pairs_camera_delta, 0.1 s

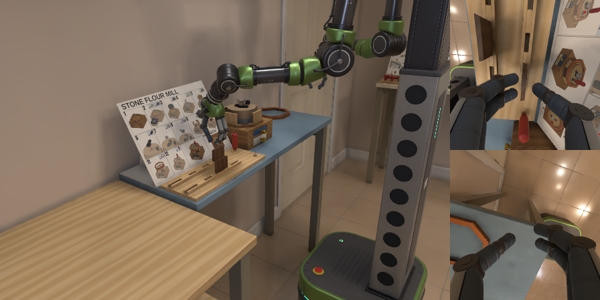R 464 -330 1877, 4 92 38, 96 7 -26, 26, tips 0 -22 146, 12 20 147, -12 21 147. L -38 -39 1309, 4 92 39, -79 -21 58, 19, tips 0 19 146, 12 -17 147, -12 -17 147. Base. Camera 1387, -3 -92 -38

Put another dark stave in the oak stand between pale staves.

R: position x=+0 y=+0 z=+0 grip=+1 thumb thumb_x=+0 thumb_y=-1 thumb_z=+0 index index_x=+0 index_y=+0 index_z=+0 middle middle_x=+0 middle_y=+1 middle_z=+0 | L: position x=+0 y=+2 z=+1 rotation rx=-0.3 ry=-0.2 rz=+0.1 grip=+1 thumb thumb_x=+0 thumb_y=-1 thumb_z=+0 index index_x=+0 index_y=+0 index_z=+0 middle middle_x=+0 middle_y=+0 middle_z=+0 | base forward=+0 left=+0 turn_left=+0.0
